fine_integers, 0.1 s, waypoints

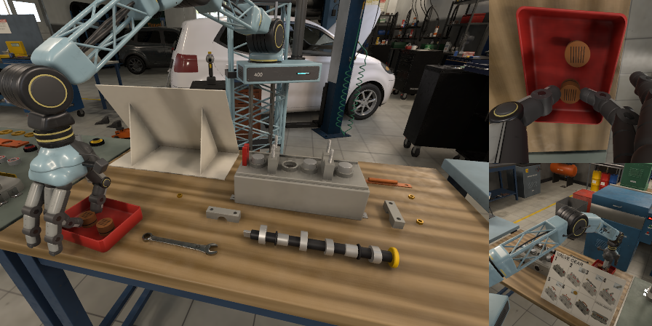R 732 -594 38, 0 -1 -100, 87 -49 0, 26, tips 0 -27 175, 30 94 176, 0 23 177, -30 94 176. Base. Camera 1221 -312 394, -87 16 -47, 18 98 0
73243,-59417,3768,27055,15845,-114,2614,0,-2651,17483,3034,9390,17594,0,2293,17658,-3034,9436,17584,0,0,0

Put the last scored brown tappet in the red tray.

73247,-59410,3729,27049,15843,-106,2850,0,-2751,17484,3034,9396,17587,0,2374,17621,-3034,9442,17578,60,-2,0
